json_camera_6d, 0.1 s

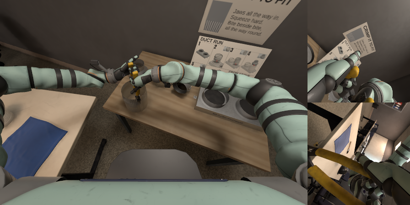R -102 -113 512, -68 -37 64, -70 58 -41, 0, tips 58 79 66, 19 36 53, 4 37 48. L -55 -129 459, 83 22 -51, -53 57 -62, 0, tips 54 -81 66, 19 -32 51, 4 -37 48. Base. Head 0 54. Camera 680, 0 -51 -86
{"right": {"position": [-0.102, -0.113, 0.512], "rotation": [0.218, 0.728, 0.650, -0.702, 0.579, -0.414], "gripper": 0.000, "thumb": [0.058, 0.079, 0.066], "index": [0.019, 0.036, 0.053], "middle": [0.004, 0.037, 0.048]}, "left": {"position": [-0.055, -0.129, 0.459], "rotation": [-0.158, -0.791, -0.591, -0.533, 0.572, -0.624], "gripper": 0.000, "thumb": [0.054, -0.081, 0.066], "index": [0.019, -0.032, 0.051], "middle": [0.004, -0.037, 0.048]}, "base": [0.000, 0.000, 0.000], "head": [0.001, 0.951]}

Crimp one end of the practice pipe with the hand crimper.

{"right": {"position": [-0.098, -0.111, 0.506], "rotation": [0.221, 0.704, 0.675, -0.673, 0.611, -0.417], "gripper": 0.000, "thumb": [0.054, 0.081, 0.067], "index": [0.019, 0.038, 0.049], "middle": [0.004, 0.042, 0.045]}, "left": {"position": [-0.055, -0.140, 0.461], "rotation": [-0.208, -0.818, -0.537, -0.489, 0.562, -0.667], "gripper": 0.000, "thumb": [0.054, -0.081, 0.067], "index": [0.019, -0.035, 0.048], "middle": [0.005, -0.041, 0.044]}, "base": [0.000, 0.000, 0.000], "head": [0.000, 0.951]}
